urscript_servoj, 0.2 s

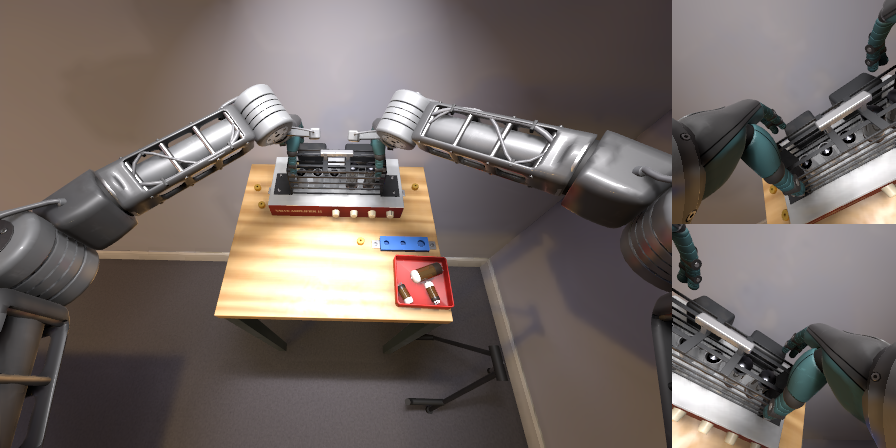R joints 104 21 -115 74 73 -54 65, 711 -94 168, 3 -1 -100, 100 -2 3, 88, tips 15 -5 124, 24 98 125, 6 98 125, -10 40 66. L joints 86 26 -86 75 56 -66 53, 713 108 173, 4 0 -100, -100 2 -4, 89, tips 15 5 124, 24 -98 125, 6 -99 125, -10 -40 65. Torso joints 401. Head 1 59. Camera 228 1 650, 51 1 -86, 2 -100 0
servoj([1.8192, 0.3623, -2.0082, 1.2838, 1.2728, -0.9361, 1.1309]) # right
rq_move(21) # right
set_thumb([0.015, -0.005, 0.124]) # right
set_index([0.024, 0.098, 0.125]) # right
set_middle([0.006, 0.098, 0.125]) # right
set_ring([-0.010, 0.040, 0.066]) # right
servoj([1.5054, 0.4619, -1.4973, 1.3013, 0.9737, -1.1479, 0.9283]) # left
rq_move(19) # left
set_thumb([0.015, 0.005, 0.124]) # left
set_index([0.024, -0.098, 0.125]) # left
set_middle([0.006, -0.099, 0.125]) # left
set_ring([-0.010, -0.040, 0.065]) # left
set_torso([0.401])
set_head([0.0161, 1.0309])

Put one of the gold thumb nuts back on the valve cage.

servoj([1.8254, 0.3635, -2.0022, 1.2831, 1.2809, -0.9445, 1.1211]) # right
set_index([0.024, 0.099, 0.125]) # right
set_middle([0.006, 0.099, 0.125]) # right
set_ring([-0.010, 0.040, 0.065]) # right
servoj([1.5133, 0.4619, -1.4904, 1.3027, 0.9808, -1.1598, 0.9225]) # left
rq_move(20) # left
set_thumb([0.015, 0.006, 0.124]) # left
set_index([0.023, -0.099, 0.125]) # left
set_ring([-0.010, -0.040, 0.066]) # left
set_head([0.0144, 1.0294])
